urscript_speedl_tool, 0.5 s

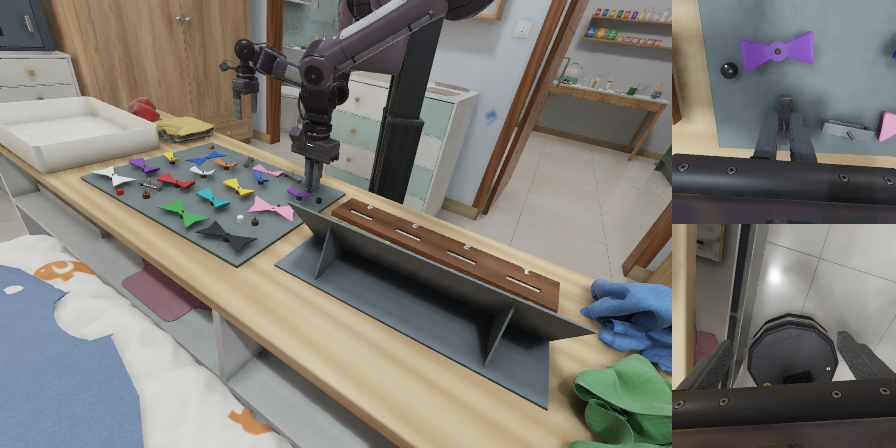R -297 322 1231, 0 100 0, 23 0 97, 110. L -19 352 749, 0 100 0, -84 0 54, 11. Base. Camera 1157, 6 53 85, 99 -12 0

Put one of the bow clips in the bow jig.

speedl(in_tool([0.000, 0.000, 0.000, 0.00, 0.00, 0.00]), a=5) # right
rq_move(0) # right
speedl(in_tool([-0.001, -0.002, -0.077, 0.08, 0.01, -0.02]), a=5) # left
rq_move(238) # left
set_base([0.000, 0.000, 0.000])
